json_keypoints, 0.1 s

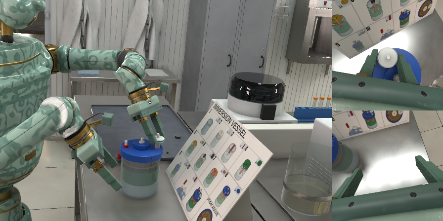R 557 -235 1042, 57 30 -76, 47 -88 0, 110. L 593 5 1058, 52 -12 -85, -23 -97 -1, 40. Base. Camera 900 -1082 1522, -24 92 -31, 96 28 9
{"right": {"points": [488.5, -271.5, 1133.3, 526.0, -177.7, 1041.5, 587.3, -292.4, 1041.6]}, "left": {"points": [531.3, 19.4, 1160.2, 586.3, -23.7, 1058.1, 600.2, 34.6, 1058.7]}, "base": [0.0, 0.0, 0.000]}

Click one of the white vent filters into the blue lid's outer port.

{"right": {"points": [488.4, -271.5, 1133.4, 525.9, -177.7, 1041.6, 587.2, -292.4, 1041.6]}, "left": {"points": [530.6, 19.4, 1161.7, 583.4, -32.4, 1059.4, 601.6, 43.8, 1060.2]}}
